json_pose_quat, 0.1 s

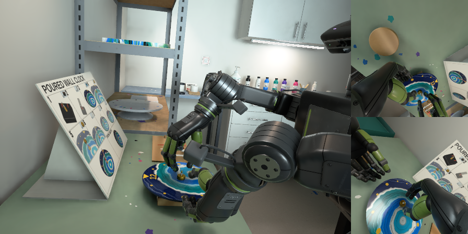R 500 48 921, -1 0 -100, 95 31 -1, 27, tips 15 26 124, 24 68 126, 7 68 126, -10 40 66, -22 39 60. L 495 168 926, 24 -94 -25, -10 -28 95, 35, tips 15 -23 124, 21 -72 125, 4 -74 126, -12 -76 122, -27 -80 110. Base. Camera 589 604 1181, -11 -97 -24, -99 9 9
{"right": {"position": [0.500, 0.048, 0.921], "rotation": [0.001, -0.588, -0.809, 0.003], "gripper": 0.027, "thumb": [0.015, 0.026, 0.124], "index": [0.024, 0.068, 0.126], "middle": [0.007, 0.068, 0.126], "ring": [-0.010, 0.040, 0.066], "little": [-0.022, 0.039, 0.060]}, "left": {"position": [0.495, 0.168, 0.926], "rotation": [0.598, 0.790, 0.034, 0.129], "gripper": 0.035, "thumb": [0.015, -0.023, 0.124], "index": [0.021, -0.072, 0.125], "middle": [0.004, -0.074, 0.126], "ring": [-0.012, -0.076, 0.122], "little": [-0.027, -0.080, 0.110]}, "base": [0.000, 0.000, 0.000]}

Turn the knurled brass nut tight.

{"right": {"position": [0.499, 0.050, 0.915], "rotation": [0.002, -0.405, -0.914, 0.000], "thumb": [0.015, 0.025, 0.125], "little": [-0.021, 0.039, 0.060]}}
